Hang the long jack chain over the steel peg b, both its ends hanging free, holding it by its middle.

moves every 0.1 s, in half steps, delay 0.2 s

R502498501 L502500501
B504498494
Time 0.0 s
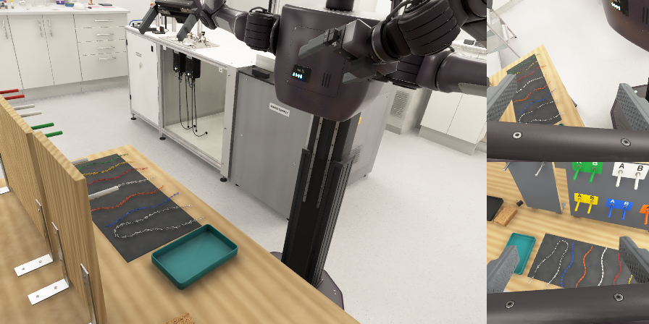C529 R449545484465560428411502545110e475543596 L543542427454550573587542526110e645537400

B513491479
B524484463
R487506502 B529481455
B527482457
B519487470
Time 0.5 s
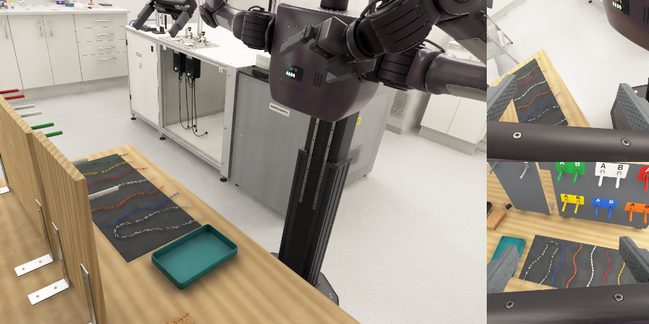C529 R438545493458560432415501553110e474542602 L525542427461550577589542517110e623537390

L515494506
hold
hold
R508496498
hold
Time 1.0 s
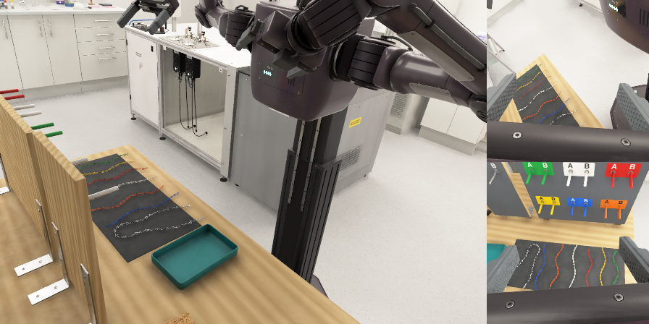C529 R431545499455560434418502558110e474543606 L515542429466550579590542512110e612538387

hold
hold
hold
hold
hold
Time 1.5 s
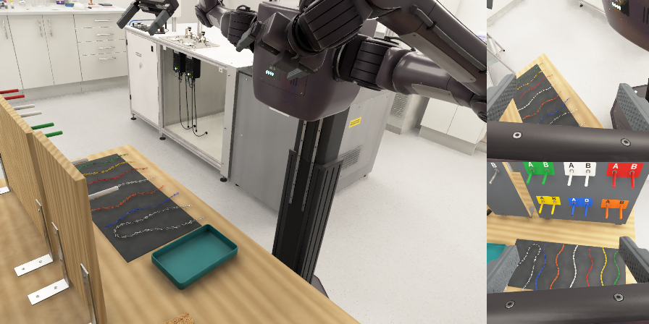C529 R429545498455561434418502558110e473543606 L513542428466550580590542512110e612537386

L493510500499496497500
L474524501499492495492
L459538503498488492500
R499500502 L448552506497482489485
L438564507498476487500
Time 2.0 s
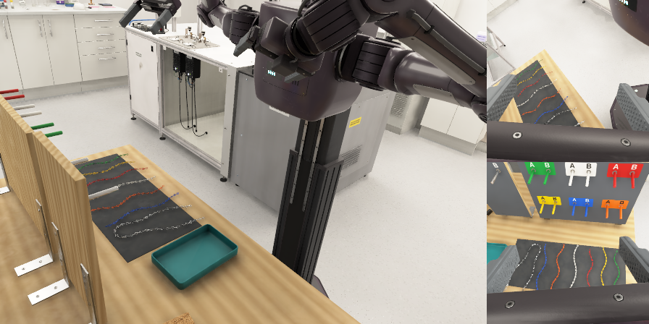C529 R430545498455560434418502558110e473542606 L509547428463552577591538517110e609538385

L432572509498472485477
L428576508496472484500
L424576506496472484493
L424576506496472484500
L427576506496472484492
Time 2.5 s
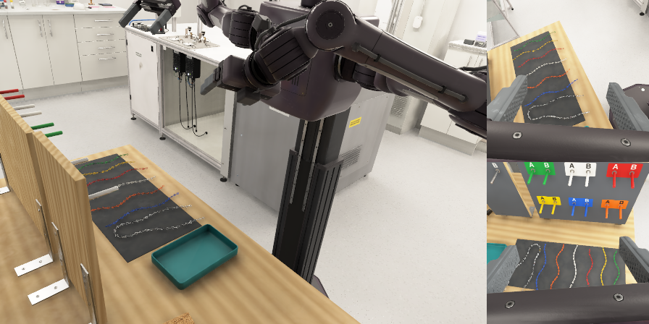C529 R430545499455560434418502558110e473543606 L489567430455560565589525538080e596541381

L427578506496472484500
L427578506496470484493e426508496
L427576506495470485500e422510498
L430574505495472485492
L435572503496472484500
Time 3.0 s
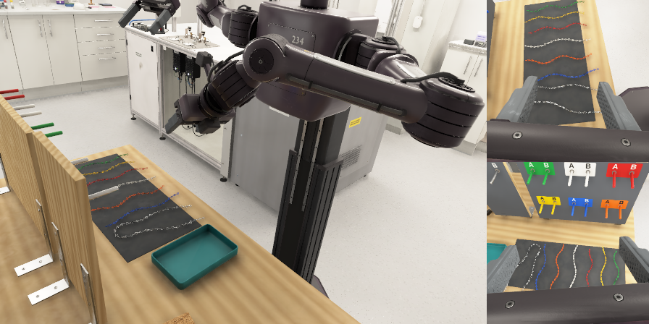C529 R430545499455560434418502558110e473542606 L468589432450570550579513560065e576545380

L439566501496470484491
L446562501494468483500
L452560499494470483495
L453562498496474486500
L454570496497478489500
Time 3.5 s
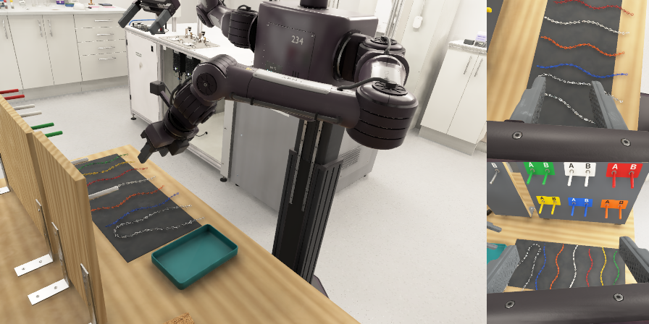C529 R430545499455560434418502558110e473543606 L452606432451580535563505578043e559549383

L453580493498486492500
L454586491499492495495
L462590486499494497500
L471586483499494497500
L479578481498492496500
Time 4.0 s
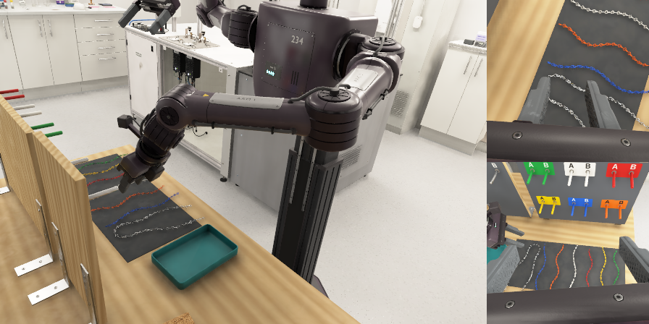C529 R430545499455560434418502558110e473542606 L437631430454585526551501586038e541558393

L485566482498492499497
L490554485498494499500
L494544490499496497500
L495528492
L499518495
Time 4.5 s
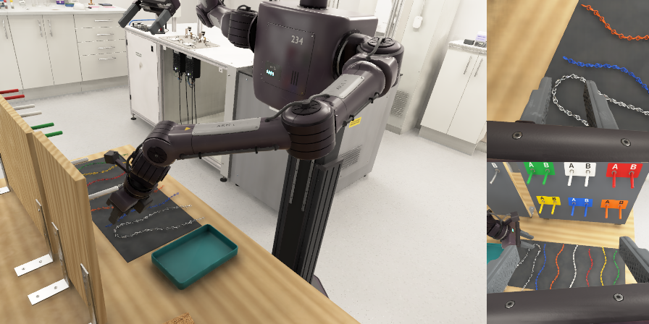C529 R430545499455560434418502558110e473543606 L432649426455586523546500589035e534565400

L502508497500498500500
hold
hold
hold
hold
hold
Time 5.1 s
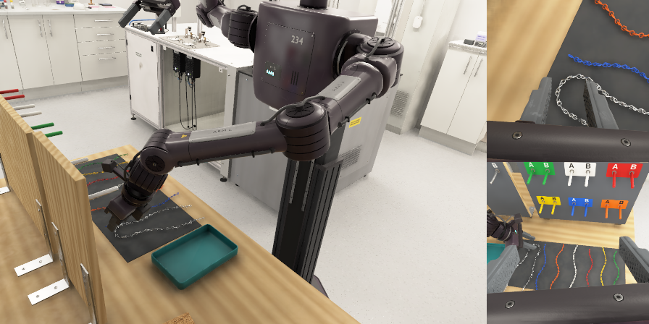C529 R430545499455560434418502558110e473543606 L432652425455587523545500589035e534566401

hold
L504496500
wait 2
L503498499
hold
L501500498500500500489
L499502497
L499504497
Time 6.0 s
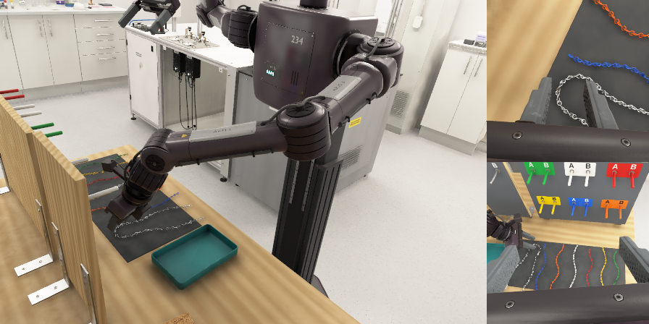C529 R430545499455560434418502558110e473543606 L432651425455587523545500589035e533566401

L499504497
L499504497
L500504496
L500504496
L499504495
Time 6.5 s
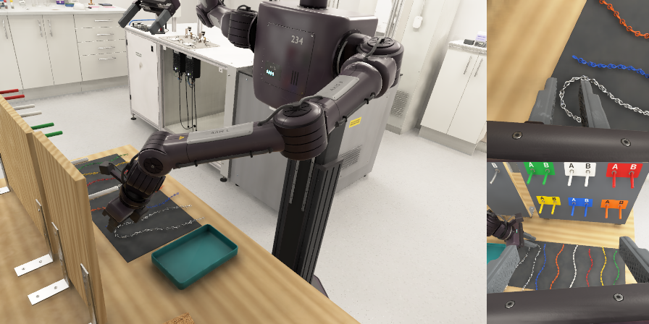C529 R430545499455560434418502558110e473543606 L431653424455587523545500589024e532567402

L499504497
L502506501
L504508500
L504510500
L503508499
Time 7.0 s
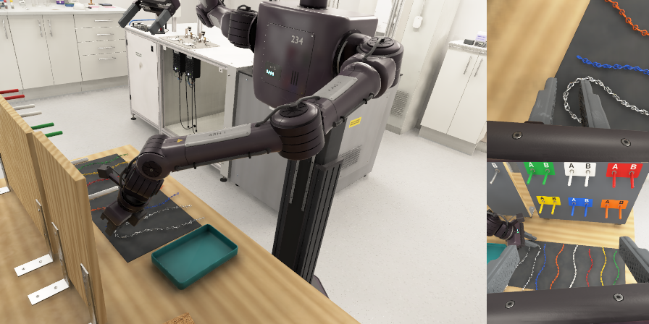C529 R430545499455560434418502558110e473543606 L430655423455587523545500589024e531568404

L502508501
L503508499
L504508500
L504508500
L503508499
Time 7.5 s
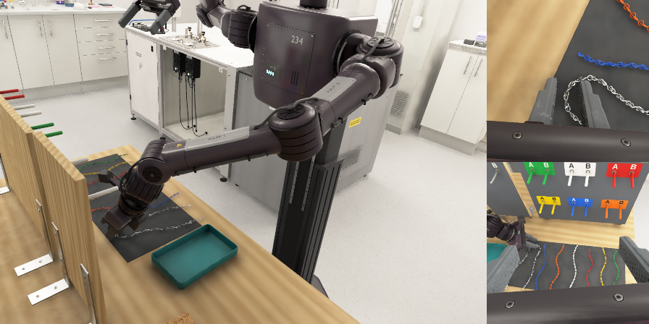C529 R430545499455560434418502558110e473543606 L430658423455587523545500589024e531569405

L503498499
hold
hold
hold
hold
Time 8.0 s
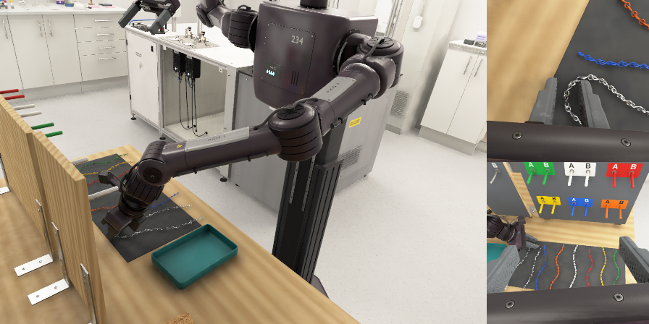C529 R430545499455560434418502558110e473542606 L430658423456587523545500589024e531569405

hold
L503498502500500500476
hold
L502498501
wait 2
L503498499499500502500
hold
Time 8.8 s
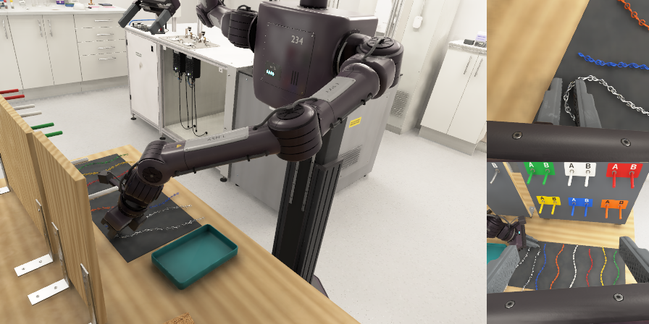C529 R430545499455560434418502558110e473543606 L430658424456587523545500589006e531569405

hold
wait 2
L504498500
L506498501
hold
hold
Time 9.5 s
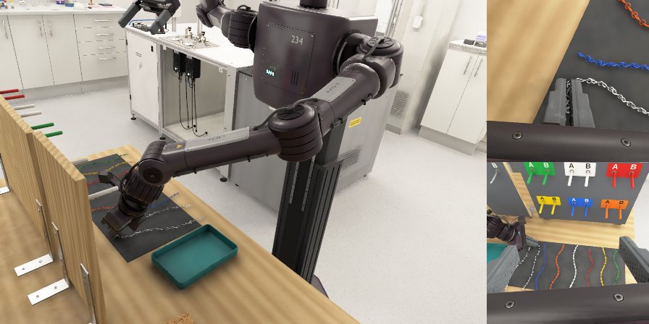C529 R430545499455560434418502558110e473543606 L430658423455587522545500589004e531569405

hold
L505490499499502502500
L509476496497504501500
L513460494495506501500
L517446494491508504500
